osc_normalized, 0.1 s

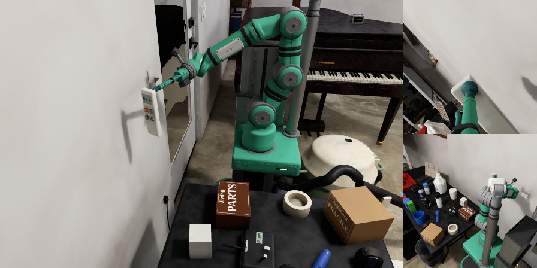R 369 -390 1181, 92 -39 -1, -34 -79 -51, 0. Camera 1201 -44 1596, -82 -16 -55, -18 98 -2

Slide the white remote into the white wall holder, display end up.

[-0.121, -0.042, 0.049, 0.003, 0.001, -0.111, 1.00]
